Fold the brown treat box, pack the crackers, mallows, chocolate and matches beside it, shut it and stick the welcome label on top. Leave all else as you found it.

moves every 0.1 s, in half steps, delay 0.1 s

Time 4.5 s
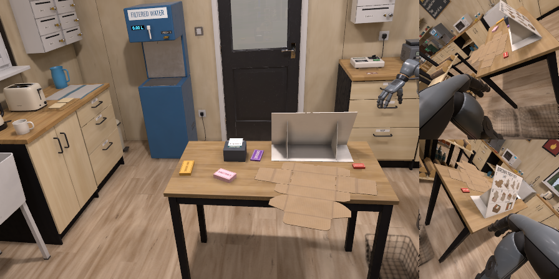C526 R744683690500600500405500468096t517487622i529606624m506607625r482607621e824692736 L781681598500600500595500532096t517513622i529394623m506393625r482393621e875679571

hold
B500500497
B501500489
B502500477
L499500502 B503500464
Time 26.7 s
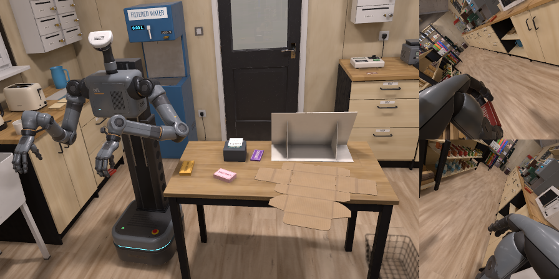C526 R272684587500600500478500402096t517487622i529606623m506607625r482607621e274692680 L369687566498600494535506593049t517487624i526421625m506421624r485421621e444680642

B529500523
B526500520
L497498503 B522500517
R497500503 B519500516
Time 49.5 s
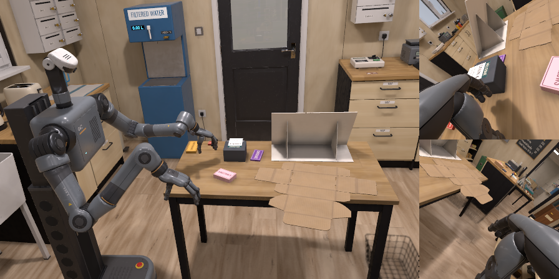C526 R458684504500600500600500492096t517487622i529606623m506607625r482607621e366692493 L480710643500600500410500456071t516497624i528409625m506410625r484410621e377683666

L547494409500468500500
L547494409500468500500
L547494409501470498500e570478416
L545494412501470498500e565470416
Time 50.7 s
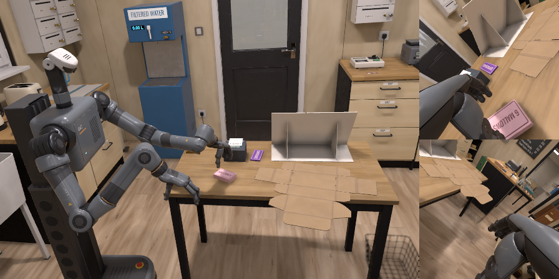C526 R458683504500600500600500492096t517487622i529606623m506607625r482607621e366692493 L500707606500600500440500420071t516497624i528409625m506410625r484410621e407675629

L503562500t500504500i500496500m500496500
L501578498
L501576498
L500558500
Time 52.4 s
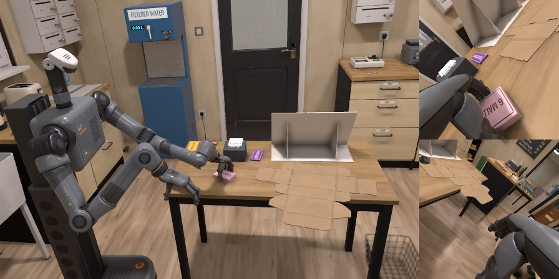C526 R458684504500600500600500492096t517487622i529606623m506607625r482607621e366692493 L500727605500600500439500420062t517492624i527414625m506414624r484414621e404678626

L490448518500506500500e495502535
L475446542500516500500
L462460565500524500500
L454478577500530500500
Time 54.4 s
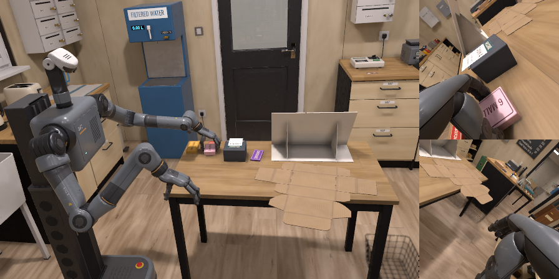C526 R458684504500600500600500492096t517487622i529606623m506607625r482607621e366692493 L481726676500600500400500504061t517492624i527415625m506414625r484414621e368671682

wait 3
Lt501493500i500504500m500502500r500501500
Lt500499500i500500501m500501500r500500501
L500500500t500501500i500499500m500499500r500499500
Lt500502500i500498500m500498500r500498500
Lt500502500i500498500m500497500r500497500
Lt500502500i500497500m500497500r500497500
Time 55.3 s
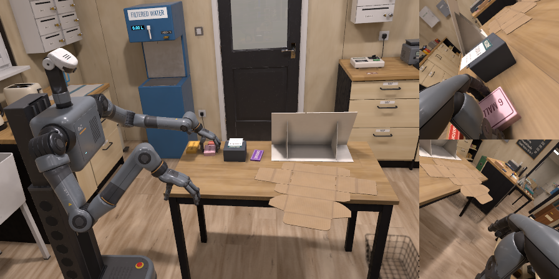C526 R458684504500600500600500492096t517487622i529606623m506607625r482607621e366692493 L481727676500600500400500504066t516494624i527412625m506412625r484412622e368671682

Lt500506500i501494500m500494500r499494500
hold
Lr500497499
hold
L500498500
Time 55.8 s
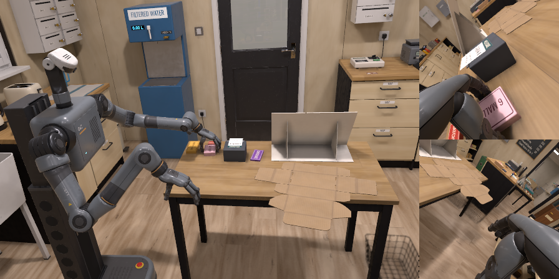C526 R458684504500600500600500492096t517487622i529606623m506607625r482607621e366692493 L481727676500600500400500504076t516500624i528407625m506407625r483407622e368671682

L500496500
L501472498
L501432496
L508410484
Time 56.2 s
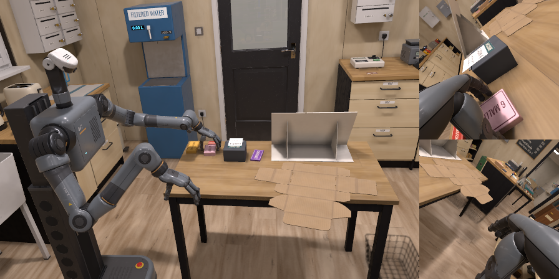C526 R458684504500600500600500492096t517487622i529606623m506607625r482607621e366692493 L481722676500600500400500504077t516500624i528407625m506406625r483407621e368671682

L521412463500502500500
L533422444500504497500
L541432432500506497500
L545438428500506497500
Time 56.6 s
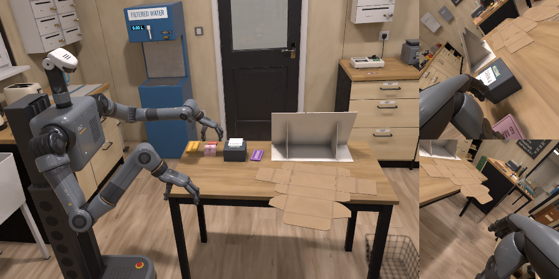C526 R458683504500600500600500492096t517487622i529606623m506607625r482607621e366692493 L485706669501600500400501505077t516500624i528407625m506406625r483407621e372666684

L544440425500506497500
L544450422500506497500
L548466418500506497500
L552488416498504496500
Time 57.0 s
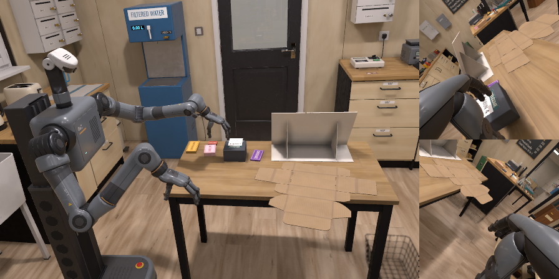C526 R458683504500600500600500492096t517487622i529606623m506607625r482607621e366692493 L497692651503600500401503510077t516500624i528407625m506406625r483407621e385665679

L551514417498504496500
L547540419500506497500
L543556427500506497500
L539568434499504494500
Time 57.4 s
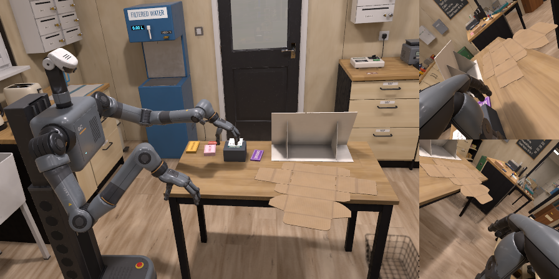C526 R458684504500600500600500492096t517487622i529606623m506607625r482607621e366692493 L508697633505600499401505514077t516500624i528407625m506406625r483407621e397666667

L537574437499504494500
L536578439500504497500
L536576439500504497500
L533570444498504496500
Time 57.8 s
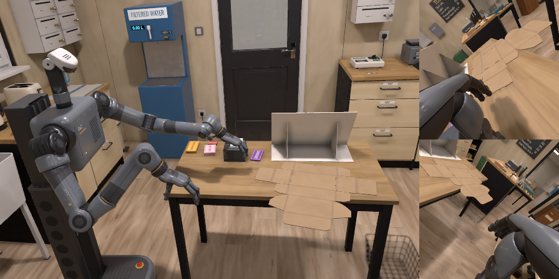C526 R458683504500600500600500492096t517487622i529606623m506607625r482607621e366692493 L516713619507600499402507517077t516500624i528407625m506406625r483407621e404670655

L527556455
L516538472500502497500
L506518490
hold
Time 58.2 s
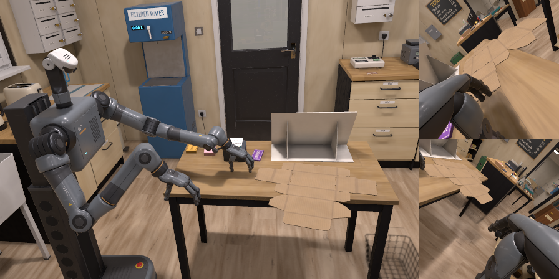C526 R458684504500600500600500492096t517487622i529606623m506607625r482607621e366692493 L522724610508600498402508520077t516500624i528407625m506406625r483407621e409670643

L499500502
hold
Lt505497501i500497499
Lt531481500i501487496m500490500r500496500
Lt553455489i503468486m500471497r499487498
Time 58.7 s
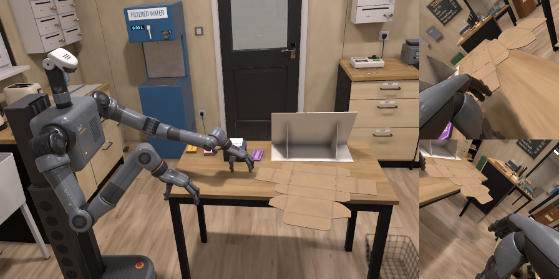C526 R458684504500600500600500492096t517487622i529606623m506607625r482607621e366692493 L522724610508600498402509519077t516500624i528406625m506406625r483407621e409670642

Lt553431470i504461479m500456489r497467491
Lt522420455i504468479m500454479r496461483
Lt492436460i502481484m500469480r497468483
Lt481463476i501491491
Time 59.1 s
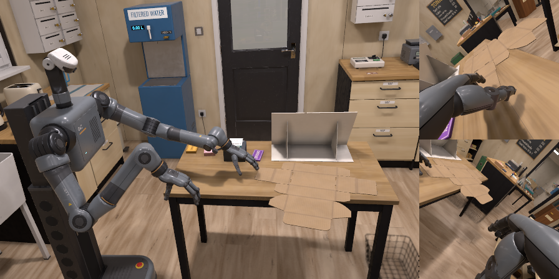C526 R458684504500600500600500492096t517487622i529606623m506607625r482607621e366692493 L522724610508600498402509519054t580436599i532367606m506363615r480377614e409670642

Lt484484491i501495495m500494494r499491492
Lt491494497r499494494
L500512500
L500534500t500500499
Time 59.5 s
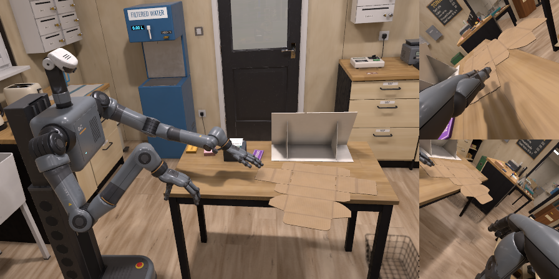C526 R458684504500600500600500492096t517487622i529606623m506607625r482607621e366692493 L522724610508600498402509519029t562399575i533358597m506347602r479359601e409670642

L500548500t500500499
L499552502t499500500
L498542499t499500500
L500524500
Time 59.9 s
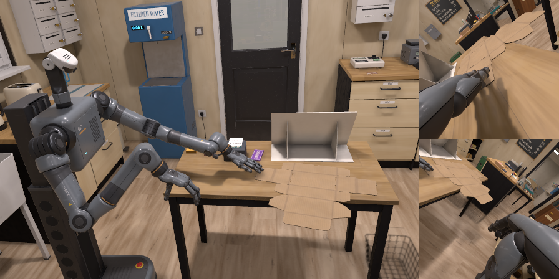C526 R458684504500600500600500492096t517487622i529606623m506607625r482607621e366692493 L522733610508600498402508520028t559397573i533357596m506347601r478356597e409671639

L500510500
L499508502
L499510502m500501500
L500510500t500499500m500501501
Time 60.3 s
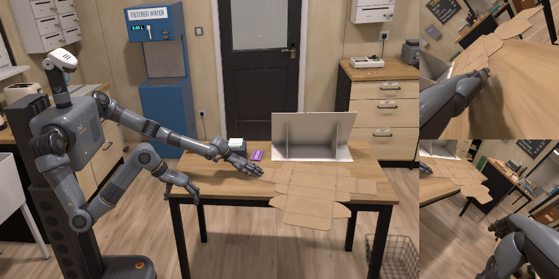C526 R458683504500600500600500492096t517487622i529606623m506607625r482607621e366692493 L522736610509600498402509520029t558397574i533357596m506346600r478356597e409671637

L495510496m500502502r500499499
L486508488500496503500r500499499
L472508477500494503500m500503504r500499499
L456508466500492503500
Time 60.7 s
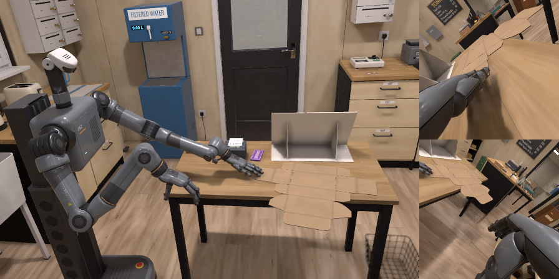C526 R458683504500600500600500492096t517487622i529606623m506607625r482607621e366692493 L521737610510599498402510519029t559397574i533357596m506344598r478355596e408673637

L445510460500490503500m500504505r500501501
L442510457499490504500i500501502m500506507r500501500
L440510460501492506500r500501501
L437512463501492506500i500502502m500507508
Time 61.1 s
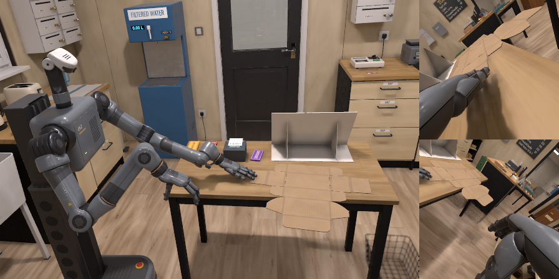C526 R458683504500600500600500492096t517487622i529606623m506607625r482607621e366692493 L511738601511599499401511511030t558397574i533356595m506344598r478354595e399681639

L436512467501490506500i500503503r500502502
L434512473501492506500m500508509
L431514476501492506500i500502502m500508509r500502502
L430514478501492508500m500508509r500502502
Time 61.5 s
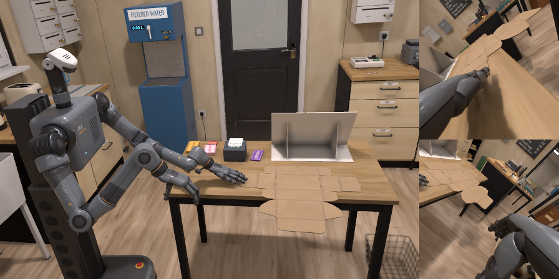C526 R458683504500600500600500492096t517487622i529606623m506607625r482607621e366692493 L498738594512599499401512505029t558397574i533357596m506345598r478355596e390687640

L429514482501492508500m500509510r500502503
L429514485501494508500
L428514489501494508500m500510511
L428516492499494507500
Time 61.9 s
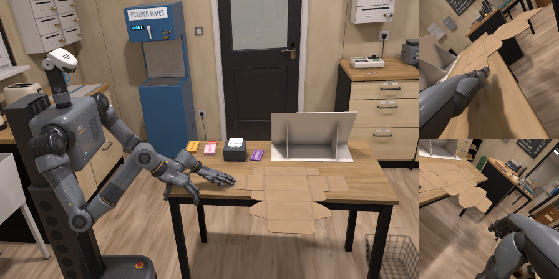C526 R458683504500600500600500492096t517487622i529606623m506607625r482607621e366692493 L484738590512599500401512499029t558396574i533357596m506345598r478355596e379693641

L434516495m500511512r500502502
L447514498499496510500
L466514500m500512512
L483516502m500512512r500502502
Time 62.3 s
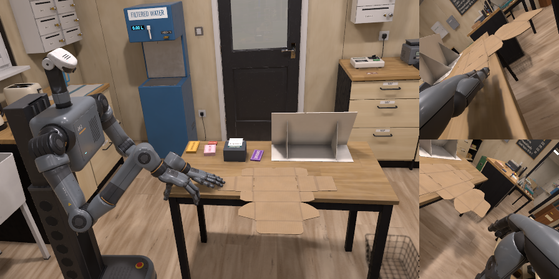C526 R458683504500600500600500492096t517487622i529606623m506607625r482607621e366692493 L471738588513599500401513496029t558396574i533357596m506345599r478356597e369696642

Lm500512513
Lm500513513
hold
L486514501
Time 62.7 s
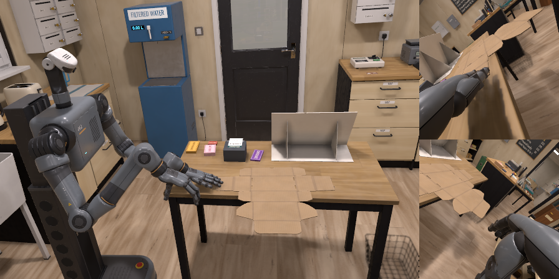C526 R458683504500600500600500492096t517487622i529606623m506607625r482607621e366692493 L470738588513599501401513496029t558396574i533357596m506345599r478356597e368696642

L472514503m500514514
L453516503499496510500m500514514r500502502
L433516502m500514514
L423514501499496510500
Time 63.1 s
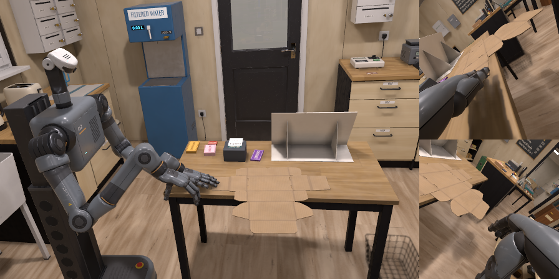C526 R458684504500600500600500492096t517487622i529606623m506607625r482607621e366692493 L463738588513599501401513495028t558396574i533358597m506346600r478356597e364697643

L422514500499494510500m500515514r500502502
L423516501m500515514
L423516501499496510500i500499500r500502502
L421516501499494510500r500501501
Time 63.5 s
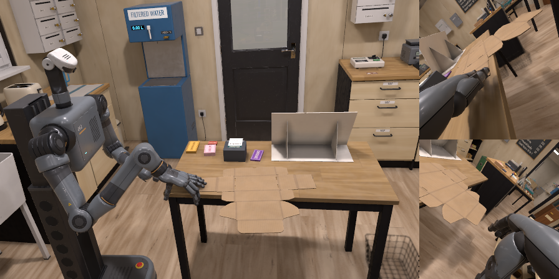C526 R458683504500600500600500492096t517487622i529606623m506607625r482607621e366692493 L448738588513599501401513492028t558396574i533358597m506347601r478357598e352698645

L421516501499494510500m500515514r500500501
L421516501i500500499
L422514500499496510500
L432514500498494512500i500500499r500501500
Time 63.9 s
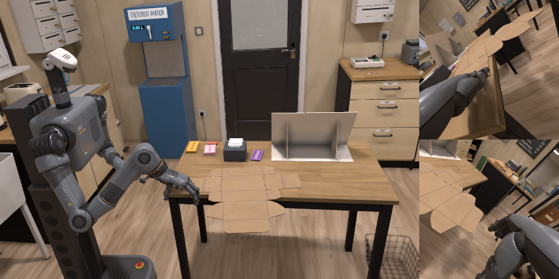C526 R458683504500600500600500492096t517487622i529606623m506607625r482607621e366692493 L434738587513599502401513490028t558396574i533357597m506347601r478356598e339697647

L449514502r500501501
L467516502r500500499
Lr500500501
Lm500515515r500500501
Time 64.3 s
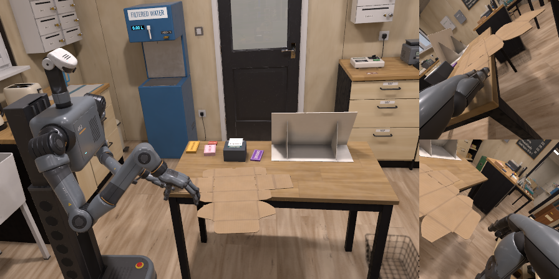C526 R458683504500600500600500492096t517487622i529606623m506607625r482607621e366692493 L423738587513599502402513488028t558396574i533357596m506347601r478356597e331695648

L493514502r500500501
Lm500516515r500503502
L493506502m500516515r500504504
L495492503m500515515r500502501
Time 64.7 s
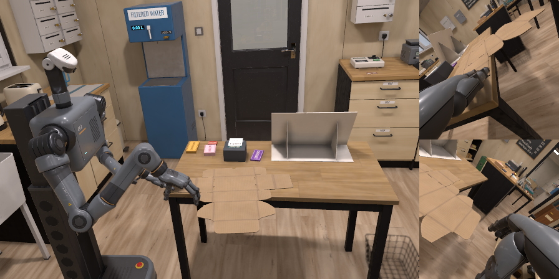C526 R458683504500600500600500492096t517487622i529606623m506607625r482607621e366692493 L423738587513599502402513488028t558396574i533357596m506346600r478356598e330695648

L495484503m500515514r500499498
L496482502m500513512r500497497
L512476505499504504500m500508507
L541464511500516503500m500504503
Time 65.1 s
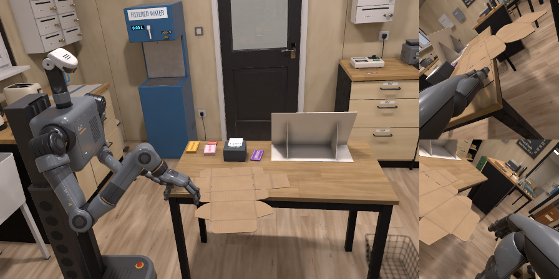C526 R458683504500600500600500492096t517487622i529606623m506607625r482607621e366692493 L423733587510599501401510488022t558396574i533357596m506358612r478356597e330695647

L566466518499528502500m500496496e560500534
L579484521497534500500m500488489e569494545
L584498524498534499500m500488488e571488546
L586502522500534497500m500493492
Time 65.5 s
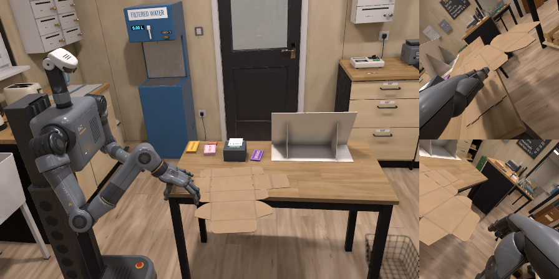C526 R458683504500600500600500492096t517487622i529606623m506607625r482607621e366692493 L435728591509600499401509506023t558396574i533357596m506356611r478356597e341695654

L586502522498536496500m500496496
L587502523498536496500m500498498
L586504525497536497500
L586504525497536497500
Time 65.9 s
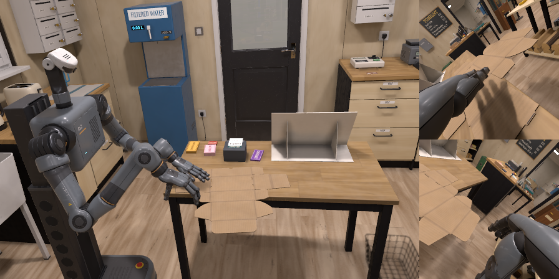C526 R458683504500600500600500492096t517487622i529606623m506607625r482607621e366692493 L456729596510599495407511535028t558396574i533357596m506347602r478356597e357690663

L586504525500536497500m500501500
L586504525500534497500m500501500
L587504523497534497500m500497496
L587504523497536497500
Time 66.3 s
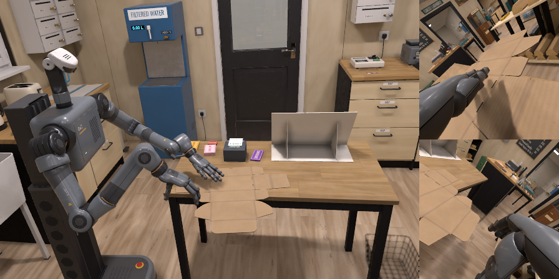C526 R458683504500600500600500492096t517487622i529606623m506607625r482607621e366692493 L475729601510599492420513559025t558396574i533357596m506352608r478356597e376680670

L586506525500536497500
L588510526500534497500
L571520521498528499500
L542534509498518499500
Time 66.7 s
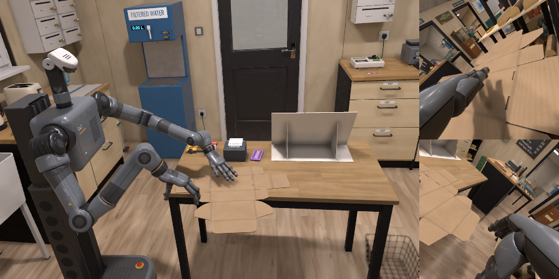C526 R458683504500600500600500492096t517487622i529606623m506607625r482607621e366692493 L494731607509599489439515578026t558396574i533357596m506351606r478356597e395667668

L517534504498508499500
hold
hold
Lm500501500
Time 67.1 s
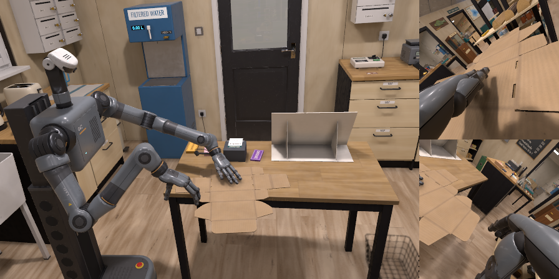C526 R458683504500600500600500492096t517487622i529606623m506607625r482607621e366692493 L498736607509599487444516581026t558396574i533357596m506350606r478356597e401667661

Lm500497496
L493502502m500496495
L481506507m500495494
L478508508501498498500m500496494
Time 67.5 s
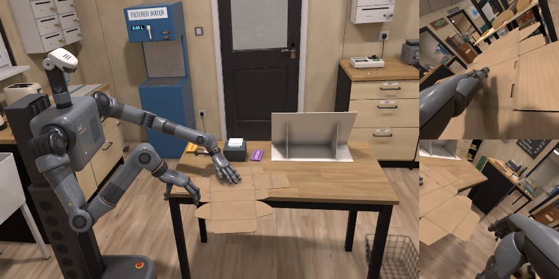C526 R458684504500600500600500492096t517487622i529606623m506607625r482607621e366692493 L497736608509599487443516581026t558396574i533357596m506350605r478356597e401667662

L486508504m500497494
L497510500m500497495
L500512500
L494510498502498501500m500500499
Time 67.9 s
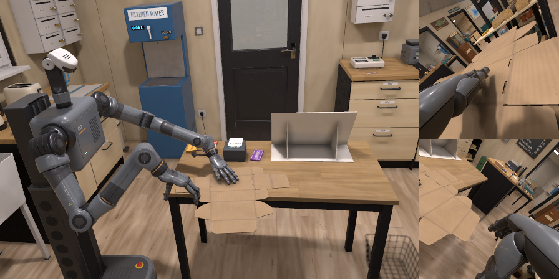C526 R458683504500600500600500492096t517487622i529606623m506607625r482607621e366692493 L495738609510599487443516580028t558396574i533357596m506346600r478356597e398668664

L483510496500496503500i500501501m500499499r500500499
L464512493502492501500
L444512489502488501500m500501501r500501501
L429510485502486501500i500501502m500502503
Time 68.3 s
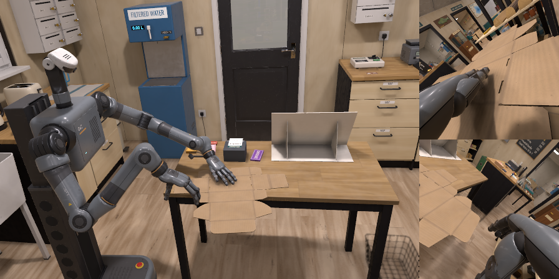C526 R458684504500600500600500492096t517487622i529606623m506607625r482607621e366692493 L490739608511599488439516577030t558396574i534356594m506343596r478354594e395670666

L425512484502486501500m500503504
L426512483502484504500m500503505r500503503
L426512483502484504500i499504505r500503504
L426514483503484503500m500504506r500504504
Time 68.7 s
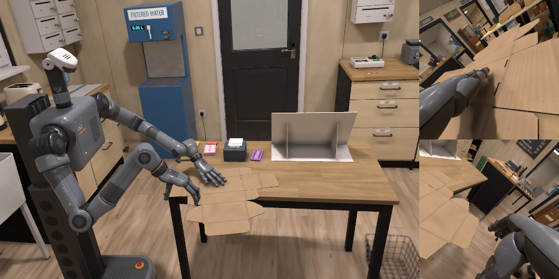C526 R458683504500600500600500492096t517487622i529606623m506607625r482607621e366692493 L475740604513598488429517569031t558396574i534355594m506343596r478354594e382675672

L425514484505482504500m500506508r500503504
L425514484503482505500m500509510r501505505
L428516484503482505500i499504505m500509510r500504505
L426518483505480507500i499504505m500509510r501505506
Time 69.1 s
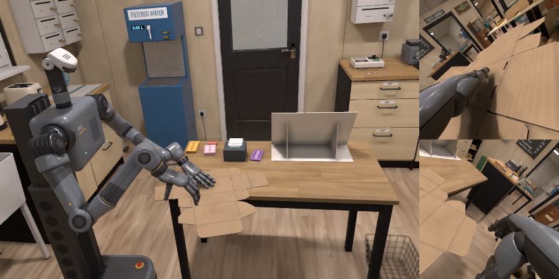C526 R458683504500600500600500492096t517487622i529606623m506607625r482607621e366692493 L460740600515598489421519558030t558396574i533356595m506344598r478355595e364683671

L426518483505480507500m500509510
L428518484505480507500i499505505m500510510
L430518484505478509500m500510511
L435518485505478509500m500510511r501505505
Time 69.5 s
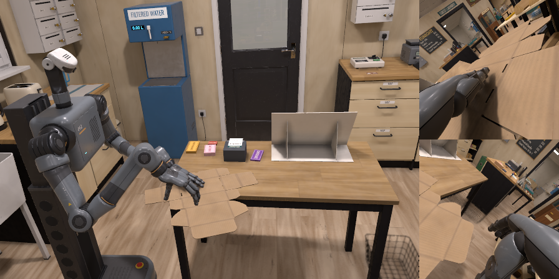C526 R458683504500600500600500492096t517487622i529606623m506607625r482607621e366692493 L446740596518598491413520545029t558396574i533357596m506345599r478355596e346690663

L442520485505478509500
L449520486504476511500m500510511
L453518487504476511500m500511511
L456518487504478511500m500512512r501505506
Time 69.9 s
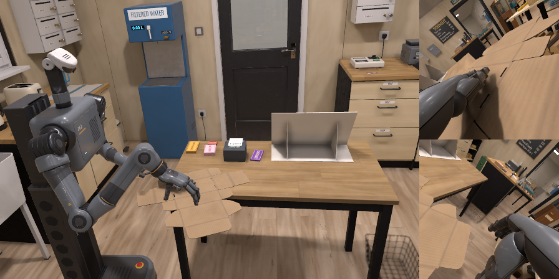C526 R458683504500600500600500492096t517487622i529606623m506607625r482607621e366692493 L436740592519598494406520529029t558396574i533358596m506345599r478356597e330693651

L459520487504478511500i499504504
L468520489502478510500i499504504m500512512
L474518491501484511500i499504505r501504505
L481518497503490513500i500502503m500512512
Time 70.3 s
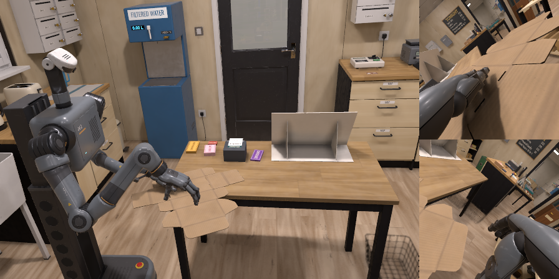C526 R458683504500600500600500492096t517487622i529606623m506607625r482607621e366692493 L429740589520598497403521514027t558396574i533359597m506346600r478356598e320693640

L489520501
Lm500512512r501505505
L495520503501498511500
Lm500513513
Li500502502r500503503
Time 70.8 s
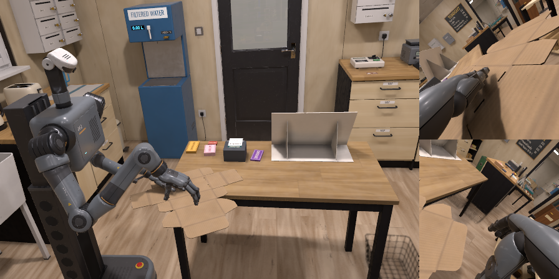C526 R458683504500600500600500492096t517487622i529606623m506607625r482607621e366692493 L428740589520598498403520512028t558396574i533358598m506346600r478356598e318693637

R497510510500498497500
R488524529501494493500 L495518503
R479540547500488487500 Li500501501
R473550561500486484500 Lm500513513
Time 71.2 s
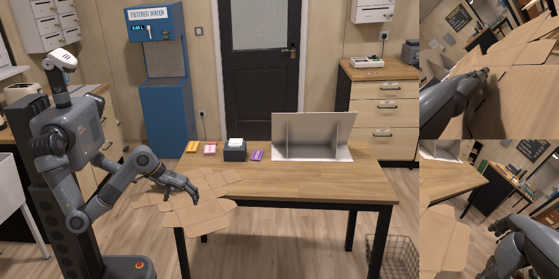C526 R456687508504600501600496495096t517487622i529606623m506607625r482607621e363693494 L428740589520598498403520512028t558396574i533358598m506347601r478357598e318693637

R471554567500486484500
R471556567501484483500 Lr500502502
R472558565501484483500 Li500501501
R470556564501484483500 Lm500514513
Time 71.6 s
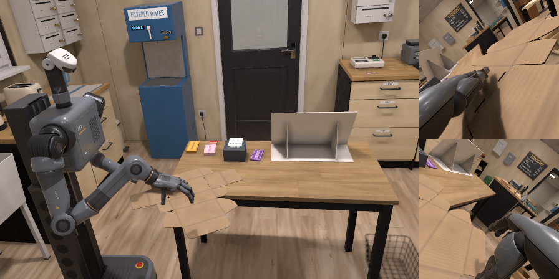C526 R450699522517599502598483506096t517487622i529606623m506607625r482607621e345698497 L428740589520598498403520512028t558396574i533358597m506346601r478356598e318693637

R471556567501484483500 Li500500501
R471558567501486483500
R474552559502486486500
R478540545500488487500 Li500501501m500514514
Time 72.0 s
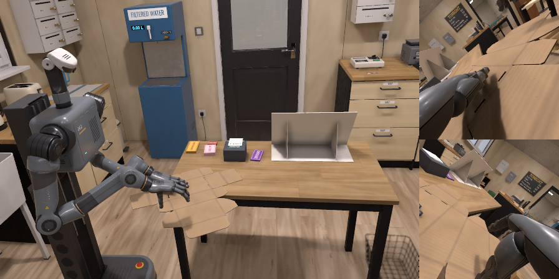C526 R444709535528596505595472516096t517487622i529606623m506607625r482607621e328698500 L428740589520598498403520512028t558396574i533357597m506347601r478356598e318693637

R488526527501494493500 Lr500501502
hold
R502502504 Li500500499r500501501
hold
